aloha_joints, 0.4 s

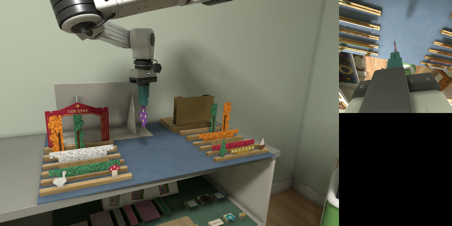R joints -66 77 111 129 -67 -83 -64, 606 1 229, 0 0 -100, -6 -100 0, 1. Torso joints 604. Base. Camera -15 637 427, 59 -76 -26, -78 -62 3
[-1.148, 1.344, 1.933, 2.252, -1.170, -1.443, -1.114, 0.01, 0.604, 0.000, 0.000, 0.000]

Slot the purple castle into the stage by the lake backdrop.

[-0.738, 1.355, 1.809, 2.191, -1.268, -1.502, -0.929, 0.00, 0.603, 0.000, 0.000, 0.000]
